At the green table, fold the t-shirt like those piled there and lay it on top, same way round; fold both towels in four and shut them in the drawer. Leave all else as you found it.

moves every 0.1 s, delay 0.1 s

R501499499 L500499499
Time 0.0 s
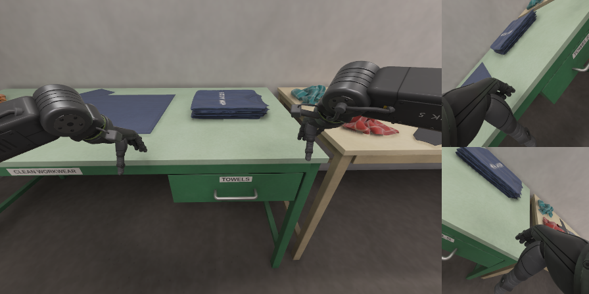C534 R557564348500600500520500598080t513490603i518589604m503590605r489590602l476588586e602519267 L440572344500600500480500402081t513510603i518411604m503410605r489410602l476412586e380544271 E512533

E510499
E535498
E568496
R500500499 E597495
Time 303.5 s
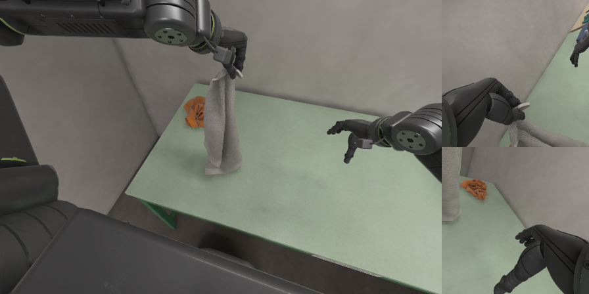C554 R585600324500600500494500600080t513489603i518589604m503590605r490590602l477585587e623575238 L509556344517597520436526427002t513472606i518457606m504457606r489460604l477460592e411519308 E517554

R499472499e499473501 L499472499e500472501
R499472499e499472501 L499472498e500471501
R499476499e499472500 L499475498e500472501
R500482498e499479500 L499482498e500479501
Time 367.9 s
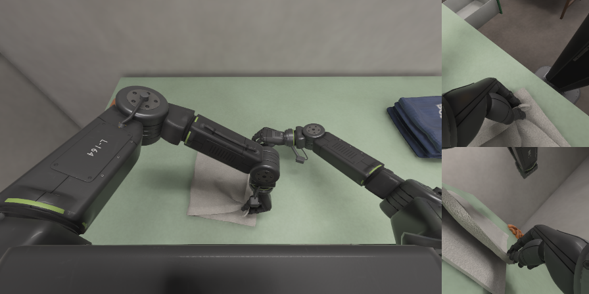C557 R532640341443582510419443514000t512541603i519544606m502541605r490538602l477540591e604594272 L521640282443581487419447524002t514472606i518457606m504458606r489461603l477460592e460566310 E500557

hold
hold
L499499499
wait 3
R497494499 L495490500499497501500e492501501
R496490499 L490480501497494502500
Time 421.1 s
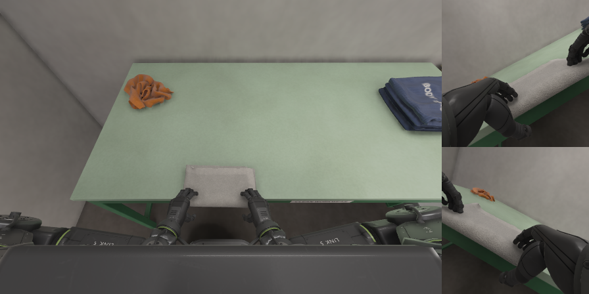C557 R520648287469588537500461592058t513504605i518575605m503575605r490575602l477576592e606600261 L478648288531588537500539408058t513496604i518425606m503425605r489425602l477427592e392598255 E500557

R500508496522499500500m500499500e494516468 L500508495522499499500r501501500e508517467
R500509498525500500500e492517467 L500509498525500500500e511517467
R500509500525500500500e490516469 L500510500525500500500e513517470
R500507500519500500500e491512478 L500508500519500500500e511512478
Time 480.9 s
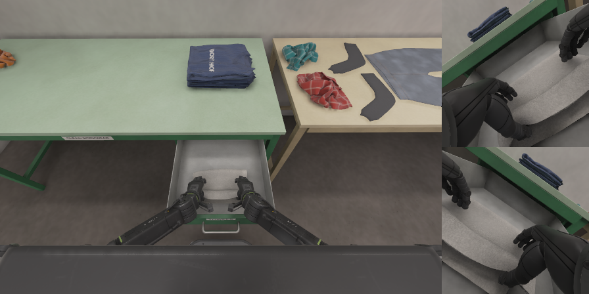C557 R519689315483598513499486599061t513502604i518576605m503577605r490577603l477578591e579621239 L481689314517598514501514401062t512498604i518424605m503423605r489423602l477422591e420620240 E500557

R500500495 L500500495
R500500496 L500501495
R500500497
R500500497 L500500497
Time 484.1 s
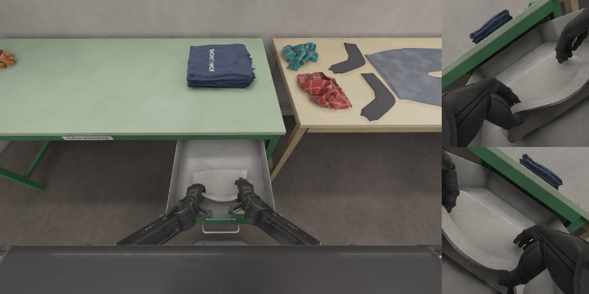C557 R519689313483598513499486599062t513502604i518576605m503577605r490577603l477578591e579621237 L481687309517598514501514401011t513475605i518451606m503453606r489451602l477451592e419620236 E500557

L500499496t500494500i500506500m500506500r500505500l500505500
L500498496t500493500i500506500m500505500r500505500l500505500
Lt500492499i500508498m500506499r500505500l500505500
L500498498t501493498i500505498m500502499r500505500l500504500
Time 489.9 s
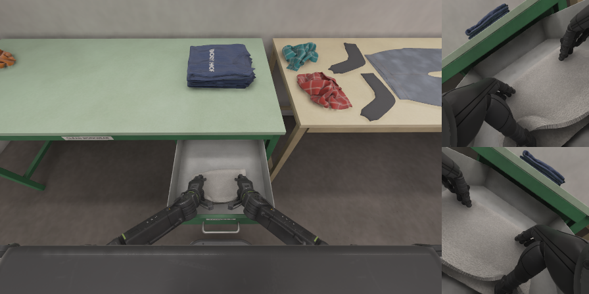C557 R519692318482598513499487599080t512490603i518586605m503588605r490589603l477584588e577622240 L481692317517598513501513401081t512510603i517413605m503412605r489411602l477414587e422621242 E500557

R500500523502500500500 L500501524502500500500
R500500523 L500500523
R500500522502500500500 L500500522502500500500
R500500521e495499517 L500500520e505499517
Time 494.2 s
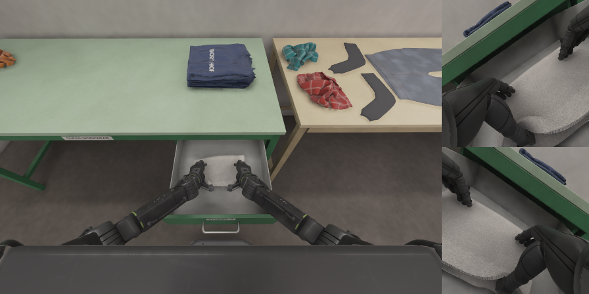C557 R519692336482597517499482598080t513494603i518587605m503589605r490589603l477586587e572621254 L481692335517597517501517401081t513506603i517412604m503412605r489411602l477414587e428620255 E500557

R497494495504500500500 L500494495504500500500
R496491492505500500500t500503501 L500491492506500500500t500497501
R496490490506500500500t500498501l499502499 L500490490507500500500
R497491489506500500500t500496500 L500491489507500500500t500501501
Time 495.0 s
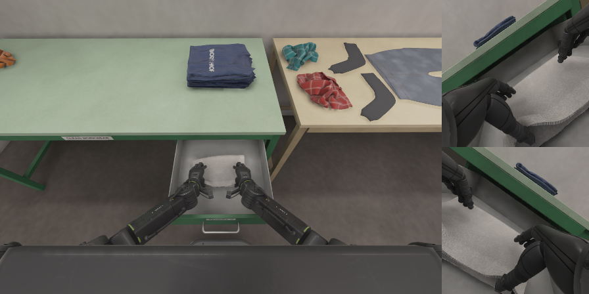C557 R517688331482595527499472596078t513493604i518583606m503586605r490586603l477584588e572623246 L481688330517595527501528404079t512506604i517414605m503414605r489414602l477415587e426622247 E500557

R500494482504500500500 L500494483505500500500
R500494481504500500500 L500494481504500500500
R500495481504500500500 L500495481504500500500
R500496485 L500496485
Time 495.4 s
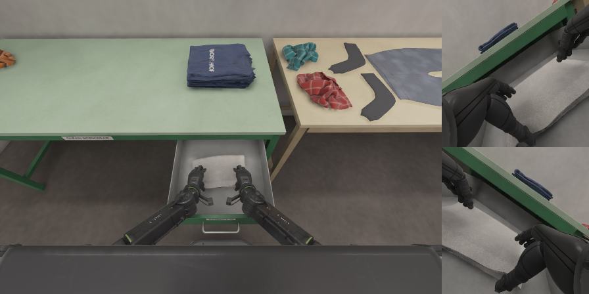C557 R517686326482593531499468595080t513493604i518586605m503586605r490586603l477584588e572623240 L481686325517593532501532405080t512507604i517415605m503414605r489414602l477415587e426622240 E500557

R500498491502500500500 L501498491502500500500
R500499496 L500499496
hold
hold
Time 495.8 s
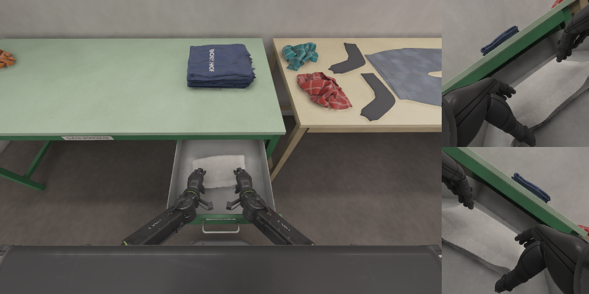C557 R517685323482593533499466594080t513493604i518586605m503586605r490586603l477584588e572623236 L481685323517593534501534406080t512507604i517415605m503414605r489414602l477415587e425622237 E500557

hold
R500504500498500500500t500504500i500499500m500497500r500499500l500497501 L500504499498500500500t500497500i500501500m500502500r500503500l500501500
R500509501495500500500t500507500i500494500m500494500r500496500l500495502 L499509500495500500500t500495500i500504500m500505500r500505500l500502501
R500513503493500500500i500497500 L499513501493500500500t500495500r500505500l500503502
R500514505492500500500t499504500i500497499m500495500r500496500 L499514502492500500500t500496500i500504500m500505500r500505500l500505503
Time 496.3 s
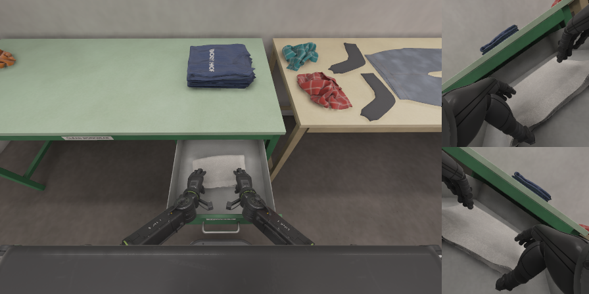C557 R517687323482593532499468595073t513497604i518583606m503583605r490584603l477580590e572623236 L481686323517593532501532405075t513504605i517417606m503416605r489417602l477416588e426622237 E500557

R500513506492500500500t499503500i500500499m500499500r500496500 L499513502492500500500t500497500i500504500m500504500l500502501
R500511507492500500500t500508501i500496501m500498501 L499511503492500500500t500495501i500502500m500501500l500503501
R501508508492500500500t500500501i500497500m500499500 L499509503492500500500t501481500i500509501m500504500
R500506509493500500500t500498500 L500506504493500500500t500497500i500501500m500501500
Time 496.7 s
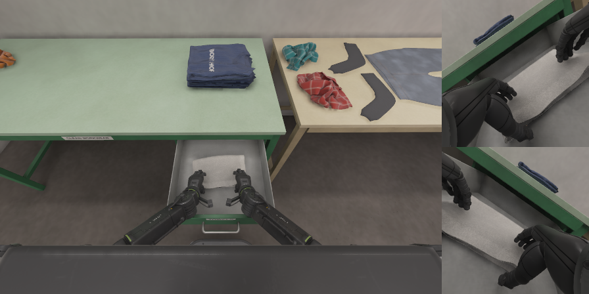C557 R517691325482596524499476597064t512503604i518580605m503579605r490579603l478576591e572623241 L480691323517596524501524403065t513499605i517421606m503421605r489421602l477420590e426622241 E500557

R500504510m500499500 L500504505t500487499i500507500m500505499r500505500l500504502
R500502511499500500500 L500502507499500500500t499510499i500497499m500499500r500501500l500501501
R500502513501500500500 L500502510501500500500r500499500l500499500
R500501515503500500500 L500501514503500500500e505500511
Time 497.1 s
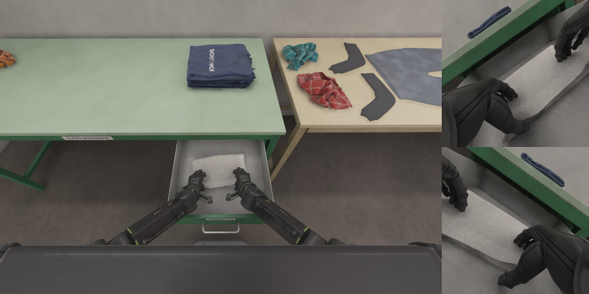C557 R517693328482597518499481598064t512501605i518577605m504577605r490579603l477576591e571623246 L480693325517597518501519402050t513489605i517427606m503425605r490424602l477423591e426622245 E500557

R500501518503500500500e494499514 L500501518503500500500m500498500
R500501520503500500500 L500501521503500500500r500499500
R500500523503500500500 L500500523503500500500
R500500522503500500500t500501500m500501500 L500500524503500500500
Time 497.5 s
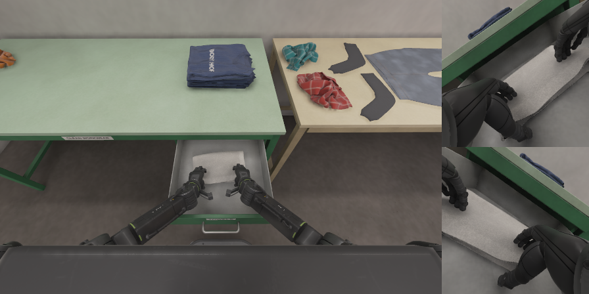C557 R517693333482596521499478598064t512500604i518577605m504577605r490579603l477577591e569623250 L480693330517596521501521402064t512499604i517423605m503422605r490422602l477421590e428622248 E500557

R500500517 L500500518t501499500
hold
Lr500501500
Rt500503500
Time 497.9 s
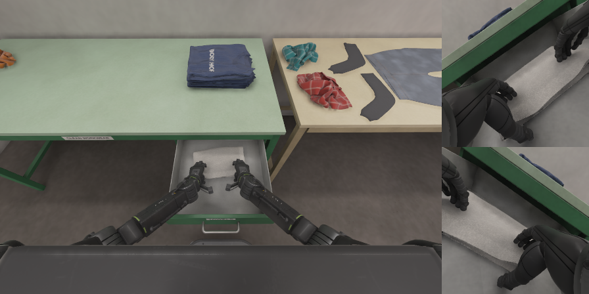C557 R517693339482596523499476597066t513499604i518577605m503578605r490579603l477577591e567622254 L480693336517596523501523403066t513501604i517423605m503422605r489421602l477421590e430622252 E500557

Lt500497501
Rt500503501
R500500500501500500500t500505500i500496500m500497500r500498500l499497501 L500501500501500500500t500494500i500503500m500503500r500503500l500502501
R500500501502500500500t500510500i500491500m500492500r500493500l499492501 L500501501503500500500t500489500i500509500m500509500r500509500l500508502
R500501502504500500500t500512500i500487500m500488500r500489500l500488500 L500501502504500500500t500488500i500512500m500512500r500512500l500511501
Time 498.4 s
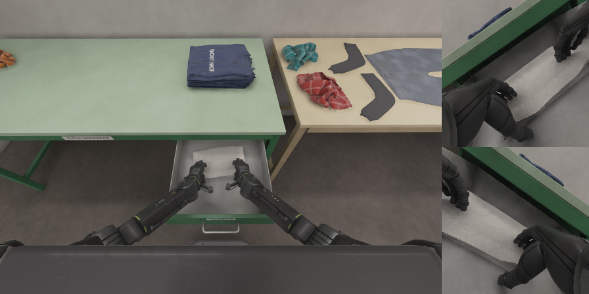C557 R517693340482596523499476597063t513502605i518576605m503577605r490578603l477576591e567622254 L480693337517596523501524403064t513500604i517423605m503422605r490422602l477421590e430622253 E500557

R500500502505500500500t500512500i500488500m500488500r500489500l500492499 L500500502505500500500t499487500i500512500m500512500r500512500l500511500
R500500502505500500500t500504500i500495500m500493500r500490500 L500500502505500500500t500493500i500503500m500501500r500506500l500505500
R500499502505500500500t500503500i500497500m500495500r500495500l499501499 L500500502505500500500t501478496i500511499m500505499r500505500l500504500
R500500502505500500500t500499500i500499500m500499500r500495500l500499500 L500500502505500500500t503466488i500519496m500509498r500505500l500504500
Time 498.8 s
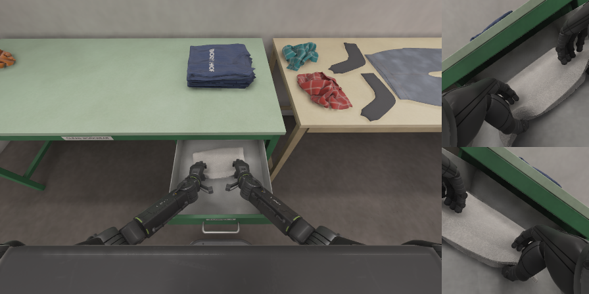C557 R517693341482595528499472596037t513514604i518563605m504566605r490566603l477564592e565623253 L480693337517595528501528404039t513486604i517435605m503434605r490434602l477434592e432622251 E500557

R501500503506500500500t501514498i500492499m500496499r500494499l500496500 L500499503506500500500t504464485i500521494m500513497r500507500l500505500
R500500503506500500500t502529491i500484496m500492498r500494499l500495500 L500500503506499500500t502478490i500516495m500511498r500509500l500507500
R500499503506500500500t503537485i499479494m500489497r500495500l500496500 L500500503506500500500t500492497i500511497m500507499r500509500l500508500
R500500502505500500500t502523491i499485496r500494500l500495500 L500500503505500500500t499499501i500507499m500504500r500508500
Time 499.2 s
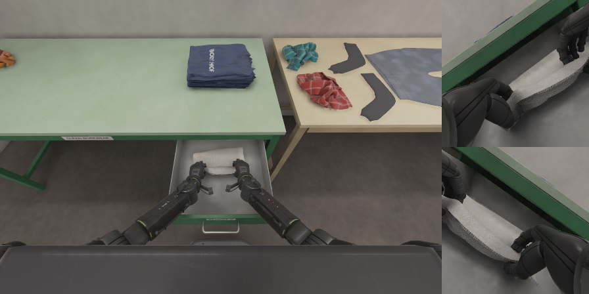C557 R517693342482593533499466594020t514526603i518557604m504560604r490560602l477561592e562624251 L480693339517593533501534406007t515463599i518445604m503442603r490439602l477439592e434623249 E500557

R500500502505500500500t501507499i499489498m500495500r500494500l500494500e493501499 L500500503505500500500t499503502i499506499m500503500r500507499l500504500
R500500503505500500500t500499501i500491498m500496500r500494500e495500501 L500500503505500500500t498504502i499505499m500502500r500506499l500503500
Rt499497502i500492499r500495500l500496500 Lt498504502i500503499r500505499l500503500
Rt498497501i500494499m500498500r500495500l500497500 Lt498504502i500502500m500500501
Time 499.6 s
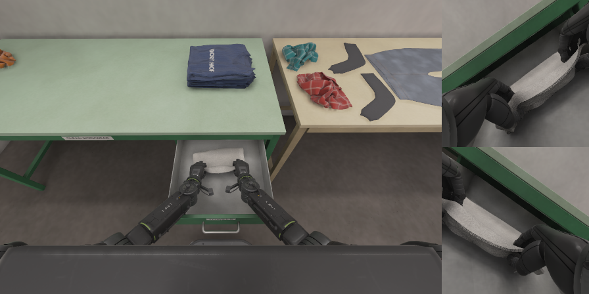C557 R517693343482591538499461592009t515534601i517555605m503556604r490554603l477554592e560624250 L480693340517591539501539408011t515468602i517446605m503445604r489445603l477446592e437624248 E500557

Rt498497501i500496499 Lt498504501i500501500
Rt498498501i500498500l500498500 Lr500503500
Rt498498501m500500501r500497499 Lt499501500l500501500
Rt499499501
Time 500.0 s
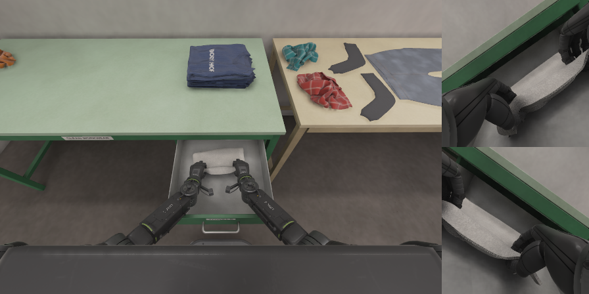C557 R517693344482590540499459591015t513526604i517552605m503554604r490551603l477551592e559624251 L480693341517590540501541409016t514474604i517447605m503445605r489448603l477448592e438624248 E500557

Rl500499500 Lt499501500
Rr500497500 Li500500501
Rt500503499i500498499m500499500l500498500 Lt499498500i500501500
R500495499t501515496i500492498m500496499 L500496499t500486496i500507498m500503499
R500490499t503527488i500485494m500493497 L500491499t502474490i500514495m500507498
R500489498t504535481i499480491m500490496 L500489498t504466482i499519492m501510496
R500491498t504532482i499480491r500497499 L500490498r500504499l500501500
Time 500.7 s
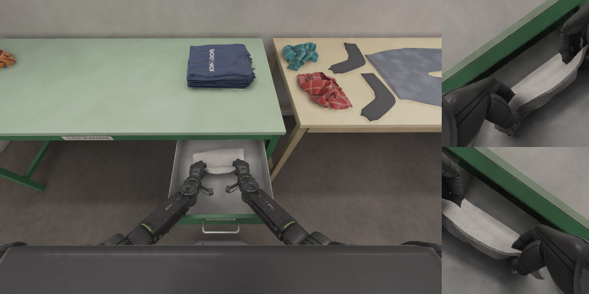C557 R517691343482590540499459591008t514531603i518550605m503551604r489549603l476549592e560624250 L480691340517590540501541409007t513468602i518450604m503447604r489448603l477449592e437624248 E500557

R500493498l500499500 L500493498i500518492m500509496
Ri495480491m501490496r500496499 Lt505471483m500509497r501505499l500502500
R501497499t504531482i498478491m501489496l500498500 L500497499
R501498499 Lt506471483i503519493m501510497r501505499l500502500
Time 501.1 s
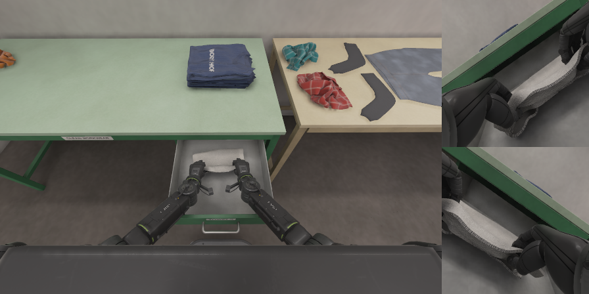C557 R517690343482590540499459591006t515532603i519551605m503551604r489547603l476548592e562624249 L480690340517590540501540409006t512467602i514449604m503448604r489449603l477450592e436624247 E500557

Ri497477490r501497500l501498500 Li503520492m501510496
Rt504532481m501489495r500496500l501498500 Lt506470482r500505499l500502500
Rt504533481i498477489 Lt505469482i502520491m500510496r500505499
Rm501488495r500497499 L500499499t505469482m500511496
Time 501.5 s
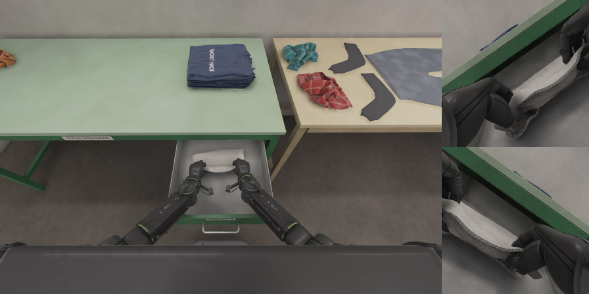C557 R517689343482590540499459591005t515532603i519550606m504550605r489545603l477545592e562624249 L480689340517590540501541409005t513467602i517450605m504449605r489450604l477452592e435624247 E500557

Ri497476489l500499500 Lr501509496
Rt503533480r501497499 Li499521491l500501500
Rl500499500 Lt504468481m500511495
Rt503534480m499488495l500499500
Lm500511495l500501500
Ri497475488
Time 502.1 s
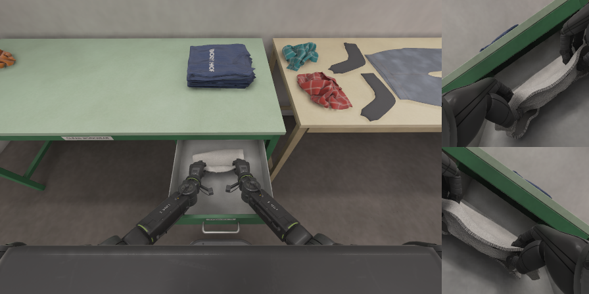C557 R517689343482590540499459591005t515532603i519550606m503549605r489544603l477544592e562624249 L480689340517590540501541409005t513467603i517450605m503449605r489452603l477453592e435624247 E500557

Rt503535479m501488494r500497499l500499500 Li500522490
hold
R500497499 L500497499
R500493498 L500493499m501511495l500501500
R501489498m502488494 L499489498t505467480
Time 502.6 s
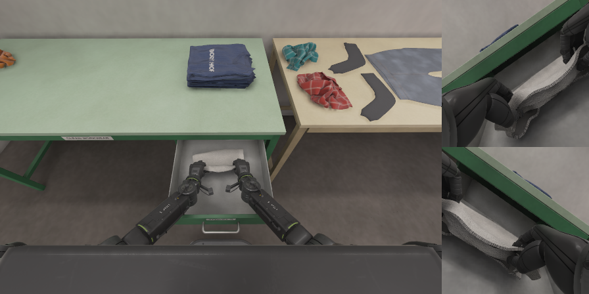C557 R517689343482590540499459591005t514532604i517550606m502549605r489543603l477543592e562624249 L480689340517590540501541409005t513467603i516450605m502450605r489453603l477454592e435624246 E500557

R501487497 L499487497
R500485497 L499486496
R500485496 L500485496
R500485496 L500485497
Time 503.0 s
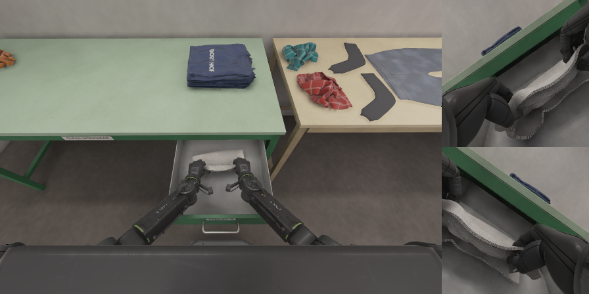C557 R517685342482590540499459591005t514532603i517550606m502549605r489543603l477543592e565624248 L480685339517590540501541409005t513467603i516450605m502450605r489453602l477455592e433623246 E500557

R500485496 L500485497
R500485497 L500485497i501522490
R500485497 L500485496
R500487497 L500487497
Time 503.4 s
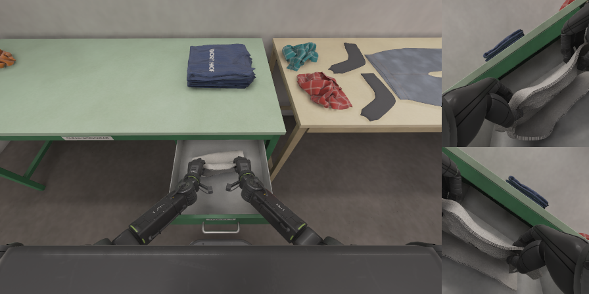C557 R517680341482590540499459591005t514532603i517550606m502549605r489543603l477543592e568624247 L480680338517590540501541409005t513467603i516450605m502450605r489453602l477455592e430623245 E500557

L500491497
hold
L500498499
hold
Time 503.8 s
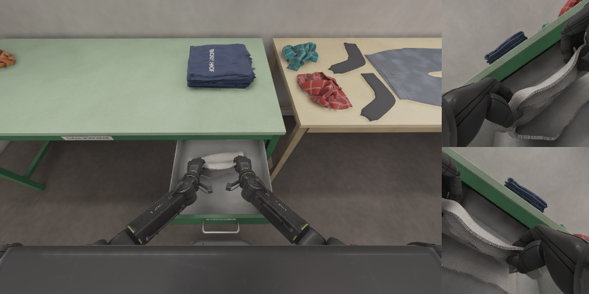C557 R517678341482590540499459591005t514532603i517550606m502549605r489543603l477543592e570623246 L480678338517590540501540409005t513467603i516450605m502450605r489453602l477455592e428622244 E500557

hold
R500503499 L500503499
R500507499 L500507499
R500510499 L500510499
R500511499 L500511499
R501512500 L500512499
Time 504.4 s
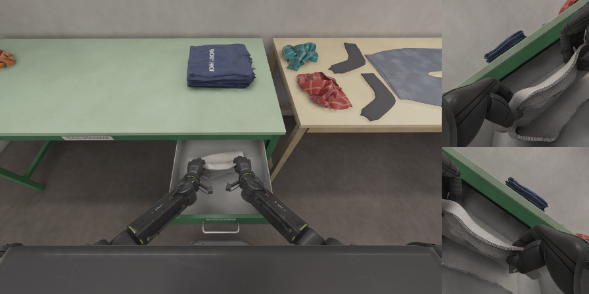C557 R517680341482590540499459591005t514532603i517550606m502549605r489543603l477543592e569623246 L480680338517590540501541409005t513467603i516450605m502450605r489453602l477455592e429623244 E500557

R500512499 L500511499
R500508499 L500508499
L500505499
hold
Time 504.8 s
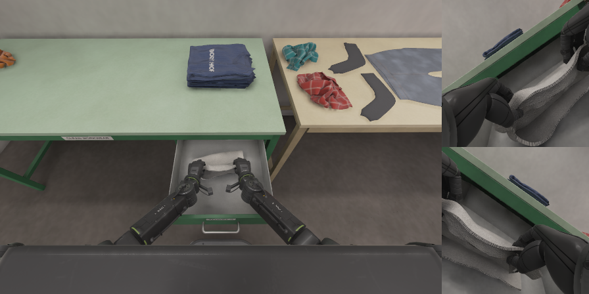C557 R517683341482590540499459591005t514532603i517550606m502549605r489543603l477543592e566624246 L480683338517590540501540409005t513467603i516450605m502450605r489453602l477455592e431623244 E500557

hold
hold
R500499502t504534480 L500498502t505467481r501506498
R500498504t502525488i499482492m502493496r500502500l499504501 L500497504t503476489i501515494m501507497r501502499l499496500
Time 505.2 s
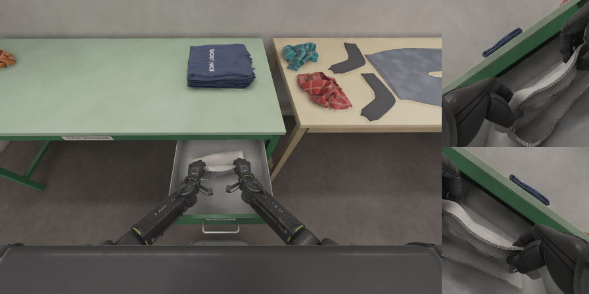C557 R517684341482590540499459591005t514532603i517550606m502549605r489543603l477543592e566624246 L480684338517590540501540409005t513467603i516450605m502450605r489453602l477455592e432623244 E500557

R500497506t500505498i500497498m501502499r501507500l499509501 L500496506t501496498i501502498m501498499r501494499l500493500e497499508
R500497506t499490501i501507499m501509500r500517501l499515500 L500497505t499511501i501493500m501493500r501493499l500490500
R500497505t499487501i502508499m500509500r501513499l500512500 L500497504t498513502i499491500m501492500r500492499l500489500
R500497503t498487501i501507499m501507500r500509499l501506499 L500497503t498513501i500493499m500494500r500491500l500491500
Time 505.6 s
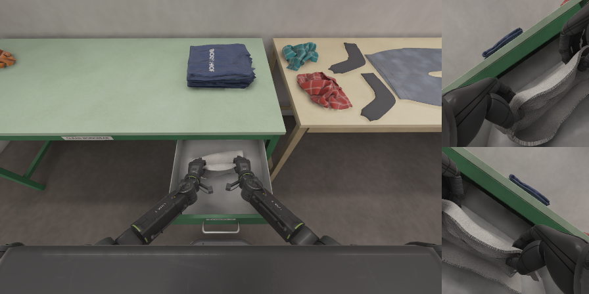C557 R517683343482590540499460591015t514527604i517555606m503555605r489554604l476554593e566624247 L480683339517590540501540409015t514473604i518446605m503445605r490446602l477447592e431623245 E500557

Rt499492500i500504500m500503500l501505499 Lt499509501i500496500m500497500r500495500
R500498501t500498500i500501500m500500499 L500498502t500502500i500499500m500499500
Rt500502500i500499500m500499500 L500499501t500499500i500501500m500501500
Lt500497500
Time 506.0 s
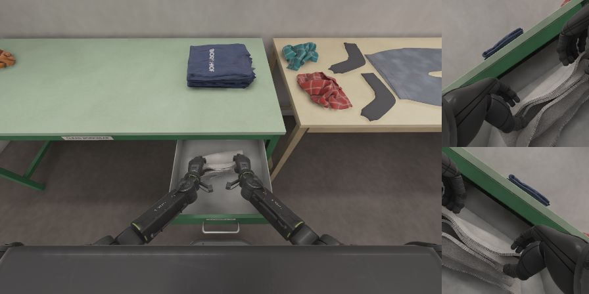C557 R517683343482590540499459591029t513518605i518560605m503559605r489560602l477560592e566624248 L480682340517590540501540409030t512482605i518440605m503440605r490440602l477440592e431623246 E500557

Li500501500
hold
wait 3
R500498501499500500500t500497500i500502500m500502500r500502500l500503500 L499498501499500500500t500503500i500497500m500497500r500498500l500497500
R500496503t500492500i500508500m500508500r500508500l501507500 L498496504498500500500t500508500i500492500m500492500r500492500l500492500
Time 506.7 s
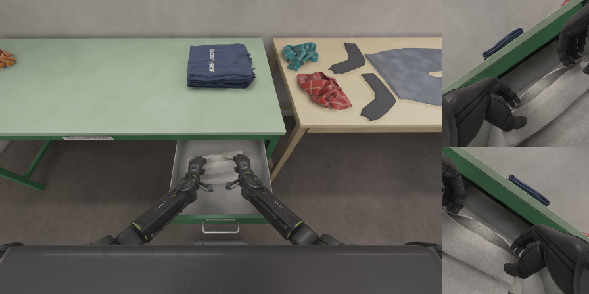C557 R517682344482590540499459591026t513520605i518559605m504559605r489560602l477561591e566624248 L480683341517590540501540409026t513480605i518441605m503441605r490440602l477440592e431623247 E500557

R500495505498500500500t500487500i500513500m500513500r500512500l500513500 L498495506497500500500t500513500i500487500m500487500r500488500l500487500
R501495506497500500500t500484500i500516500m500516500r501514500l500514499 L498495506497500500500t500516500i500484500m500484500r500486500l500485499
R501496506497500500500r500512500l500510499 L499496506497500500500r500489500
R500497506497500500500l500505499 L499496506497500500500r500493500l500495498
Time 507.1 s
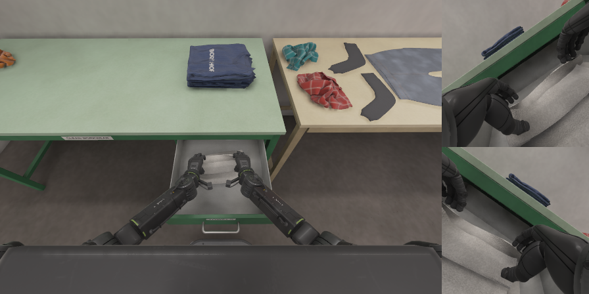C557 R517681345482591538499461592050t513508605i518571605m503571606r489571603l477573592e567623250 L480682342517591538501538408051t512492605i518429605m503429605r490429602l477426592e429622249 E500557

R500497506497500500500l500502499 L499497506497500500500
R500497506497500500500 L499497507497500500500
R500498506496500500500t500499500 L499498507497500500500
R500499507 L499499507497500500500
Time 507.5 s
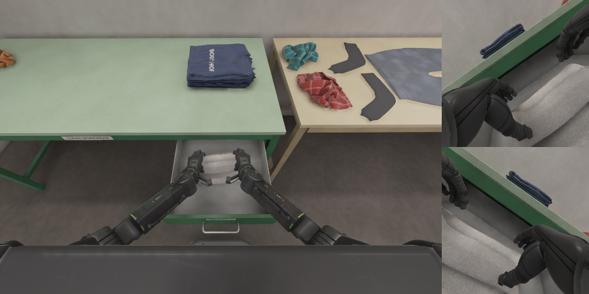C557 R517681347482592535499464593063t513501605i518577605m503577606r489578603l477577591e568622254 L479681344517592535501535406064t512499605i518423605m503423605r490422602l477424591e428621252 E500557

R500500507497500500500 L499499507497500500500
R500500507497500500500 L500500507497500500500
R500500507497500500500 L500500507497500500500
R500500507497500500500 L500501507497500500500
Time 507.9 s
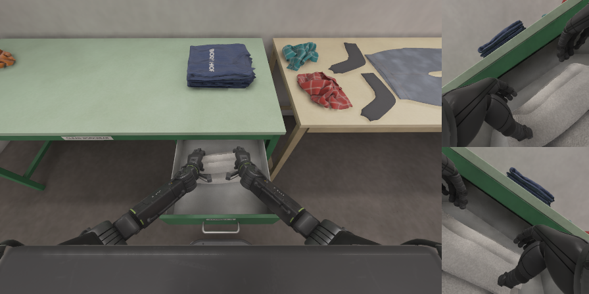C557 R517681349482593532499468595064t513501605i518577605m503577606r489578603l477576591e568621257 L479681346517593532501532405064t512499605i518423605m503423605r490422602l477424591e428620255 E500557

R500501506497500500500 L500501505497500500500
R500501504496500500500 L500501505497500500500
R500502503494500500500 L500502503494500501500
R500503503491500499500 L500503503492500501500
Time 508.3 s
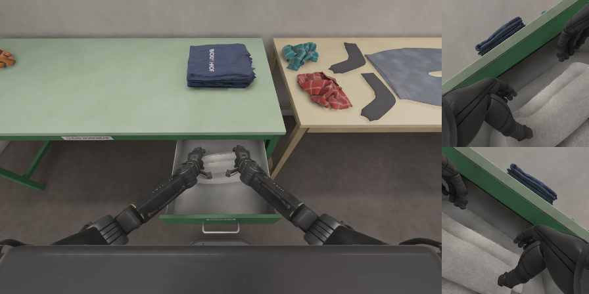C557 R517681351482594528499471596064t513501605i518577605m503577606r489578603l477576591e568621260 L479681348517594528501529404064t512499605i518423605m503423605r490422602l477424591e428620258 E500557

R500505502489500498500 L500504502489500501500
R500506502488500498500 L500506502488500501500
R500507501488500498500e500491521 L501507502488500502500
R500508501488500498500e499490521 L501508502488500502500
